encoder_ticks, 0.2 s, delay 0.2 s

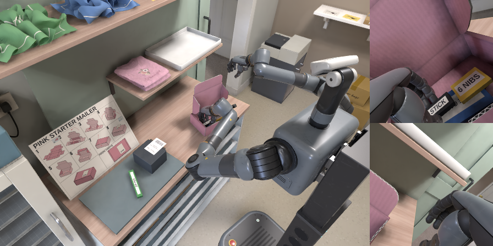R joints 36 61 -30 120 33 -76 56, 630 -229 1096, 24 0 -97, 97 -6 24, 31, tips 17 23 124, 26 70 125, 6 70 125, -15 70 121. L joints 44 27 -62 100 16 -80 68, 578 -13 893, 1 2 -100, -100 8 -1, 20, tips 17 -27 123, 25 -64 124, 6 -63 124, -14 -62 121. Torso joints 683. Base. Camera -167 750 1933, 55 -44 -71, -62 -78 0
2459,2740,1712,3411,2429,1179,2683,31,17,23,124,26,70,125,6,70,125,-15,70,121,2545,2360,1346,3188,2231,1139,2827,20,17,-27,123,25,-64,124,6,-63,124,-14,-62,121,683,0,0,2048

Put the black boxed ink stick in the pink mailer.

2460,2739,1711,3410,2429,1180,2683,31,17,23,124,26,71,125,6,70,125,-15,70,121,2542,2361,1345,3186,2231,1142,2828,22,17,-26,123,25,-65,124,6,-65,124,-14,-63,121,683,0,0,2048
